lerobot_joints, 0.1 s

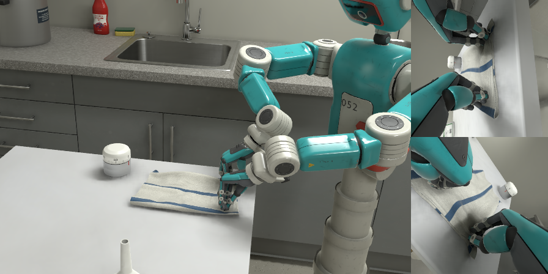R joints 96 18 -109 90 -127 83 -59, 421 -55 931, 9 6 -99, 78 -62 3, 0, tips 10 24 82, 13 32 83, 3 34 82, -9 28 80, -18 30 72. L joints 82 16 -86 51 102 -43 -64, 485 13 930, 38 2 -93, -14 99 -4, 0, tips 9 -32 82, 11 -36 83, 2 -28 83, -8 -28 81, -17 -30 72. Torso joints 380. Camera 996 591 1452, -55 -71 -43, -80 60 4
{"right_j1.pos": 96.0, "right_j2.pos": 18.0, "right_j3.pos": -109.3, "right_j4.pos": 89.8, "right_j5.pos": -126.9, "right_j6.pos": 82.9, "right_j7.pos": -59.2, "right_grip.pos": 0, "right_thumb_x.pos": 9.5, "right_thumb_y.pos": 23.5, "right_thumb_z.pos": 81.6, "right_index_x.pos": 13.3, "right_index_y.pos": 32.5, "right_index_z.pos": 82.6, "right_middle_x.pos": 2.7, "right_middle_y.pos": 33.6, "right_middle_z.pos": 81.6, "right_ring_x.pos": -8.6, "right_ring_y.pos": 28.2, "right_ring_z.pos": 79.7, "right_little_x.pos": -17.5, "right_little_y.pos": 29.9, "right_little_z.pos": 72.4, "left_j1.pos": 82.3, "left_j2.pos": 15.7, "left_j3.pos": -86.3, "left_j4.pos": 50.9, "left_j5.pos": 102.4, "left_j6.pos": -42.7, "left_j7.pos": -64.0, "left_grip.pos": 0, "left_thumb_x.pos": 9.4, "left_thumb_y.pos": -31.6, "left_thumb_z.pos": 82.1, "left_index_x.pos": 10.9, "left_index_y.pos": -35.9, "left_index_z.pos": 83.4, "left_middle_x.pos": 2.2, "left_middle_y.pos": -28.4, "left_middle_z.pos": 83.1, "left_ring_x.pos": -7.9, "left_ring_y.pos": -28.1, "left_ring_z.pos": 80.6, "left_little_x.pos": -17.4, "left_little_y.pos": -30.2, "left_little_z.pos": 72.5, "t1.pos": 380.0}

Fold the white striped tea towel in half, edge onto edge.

{"right_j1.pos": 96.0, "right_j2.pos": 18.0, "right_j3.pos": -109.4, "right_j4.pos": 89.8, "right_j5.pos": -126.9, "right_j6.pos": 82.9, "right_j7.pos": -59.2, "right_grip.pos": 0, "right_thumb_x.pos": 11.1, "right_thumb_y.pos": 38.4, "right_thumb_z.pos": 75.4, "right_index_x.pos": 12.9, "right_index_y.pos": 24.5, "right_index_z.pos": 79.0, "right_middle_x.pos": 2.9, "right_middle_y.pos": 31.0, "right_middle_z.pos": 80.4, "right_ring_x.pos": -8.6, "right_ring_y.pos": 28.2, "right_ring_z.pos": 79.8, "right_little_x.pos": -17.4, "right_little_y.pos": 30.0, "right_little_z.pos": 71.7, "left_j1.pos": 82.6, "left_j2.pos": 15.7, "left_j3.pos": -86.4, "left_j4.pos": 51.1, "left_j5.pos": 102.3, "left_j6.pos": -42.9, "left_j7.pos": -63.7, "left_grip.pos": 0, "left_thumb_x.pos": 11.8, "left_thumb_y.pos": -47.3, "left_thumb_z.pos": 75.7, "left_index_x.pos": 12.7, "left_index_y.pos": -24.5, "left_index_z.pos": 79.5, "left_middle_x.pos": 3.3, "left_middle_y.pos": -24.1, "left_middle_z.pos": 80.8, "left_ring_x.pos": -7.9, "left_ring_y.pos": -28.0, "left_ring_z.pos": 80.6, "left_little_x.pos": -17.6, "left_little_y.pos": -30.8, "left_little_z.pos": 72.5, "t1.pos": 379.9}
